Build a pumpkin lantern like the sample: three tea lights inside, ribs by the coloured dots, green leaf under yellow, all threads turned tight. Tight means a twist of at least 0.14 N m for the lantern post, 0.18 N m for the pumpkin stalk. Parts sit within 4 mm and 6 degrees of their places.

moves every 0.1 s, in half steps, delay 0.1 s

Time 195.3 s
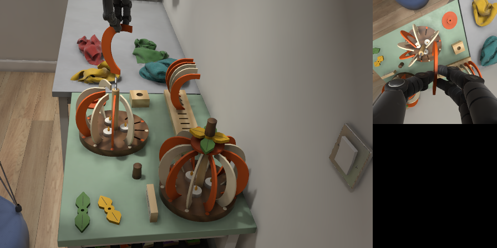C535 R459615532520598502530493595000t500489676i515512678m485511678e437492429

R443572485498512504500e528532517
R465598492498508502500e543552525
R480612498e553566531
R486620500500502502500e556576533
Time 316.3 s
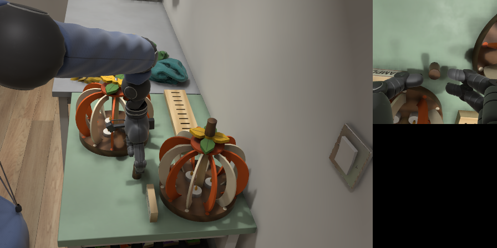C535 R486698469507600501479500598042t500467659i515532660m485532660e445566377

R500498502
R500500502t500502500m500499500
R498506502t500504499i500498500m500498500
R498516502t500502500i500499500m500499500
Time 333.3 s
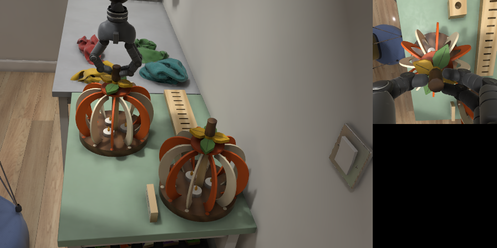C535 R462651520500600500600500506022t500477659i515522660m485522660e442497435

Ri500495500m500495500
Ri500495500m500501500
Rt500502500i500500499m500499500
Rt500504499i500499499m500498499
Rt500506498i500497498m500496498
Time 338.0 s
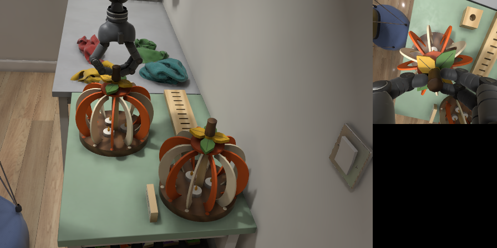C535 R462652520500600500592500539020t500477659i515518660m485519660e456532417

Rm500496498
Rt500502499i500498499m500498499
R498496502500498500500t500501500i500499500m500499500
R498496502500482500500t500499500i500502500m500502500
R498498502500452500500t500497500i500503500m500503500e498494502
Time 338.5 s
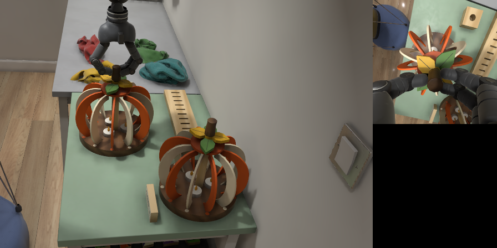C535 R462652520500600500592499539020t500476659i515518660m485519660e456532417

R498498502498426500500t500496500i500505500m500505500
R498496502498412500500t500494501i500507500m500507500e496486503
R498498502500404500500t500497500
R498498502500402500500e496488502
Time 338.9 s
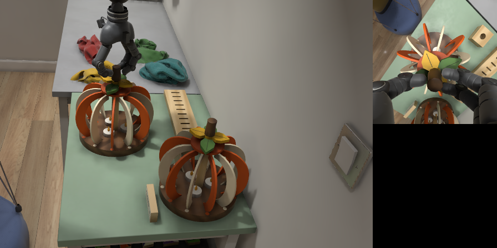C535 R462652520500600500563500577029t500472659i515523660m485523660e455529418

R498498502500402500500t500501499
R498496502498402498500e495482505
R496498502498404498500
R496496503500404500500e493482505
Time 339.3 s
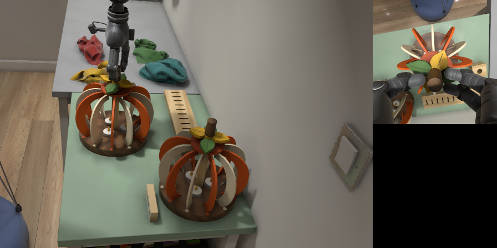C535 R462652520500600500505500600033t500471659i515527660m485527660e454526419

R498498502500404500500
R500498500500402500500e493484505
R498498502498402500500
R498496502498402498500
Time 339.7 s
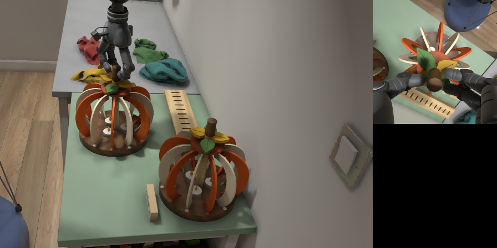C535 R462652520500600500431500573033t500471658i515527660m485527660e453521421

R496496503500402498500e494484503
R496498502500402500500
R496498500500402500500e493484507
R498498502500402500500
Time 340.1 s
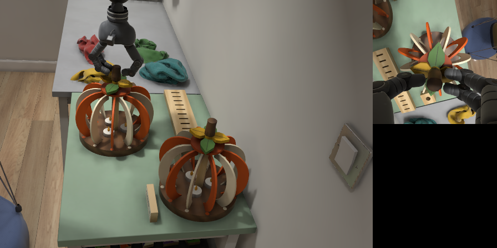C535 R462652520500600500402500518033t500471658i515527660m485527660e451517423

R498496502500404498500e493482507
R498498502500404498500
R498498502498402498500
R498498502498402500500e493484511
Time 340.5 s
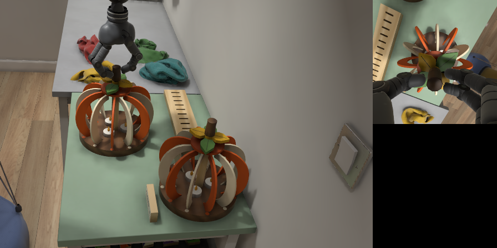C535 R462652520500600500419500441033t500471658i515527660m485527660e450513424

R498496504500402500500
R498496502500404500500e491482507
R496498500500402500500
R496498502500402500500e493480511
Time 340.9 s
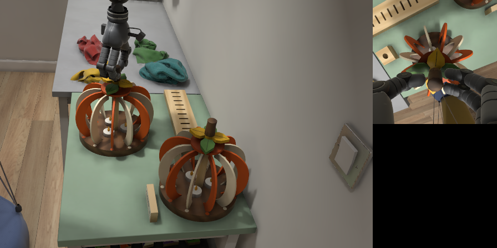C535 R462652520500600500479500402033t500471658i515527660m485527660e448509427

R498498502500404500500
R498496504500404498500
R498498502500404498500e490482513
R498498502500402500500
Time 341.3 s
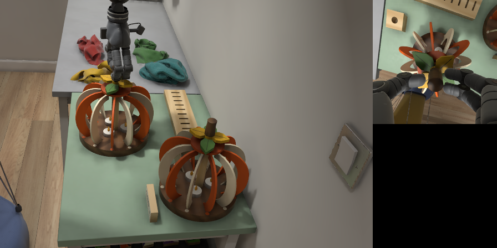C535 R462652520500600500540500409033t500471658i515527660m485527660e446504430

R498496500498402500500
R498496502500402498500e490482513
R498498502500412498500e498498502
R498498502500430500500e512522485
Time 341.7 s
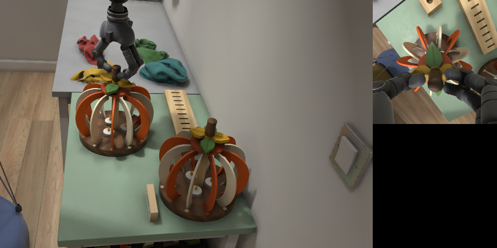C535 R462652520500600500594500466033t500471658i515527660m485527660e444499433

R498498500500458500500
R498498500500482500500
hold
hold
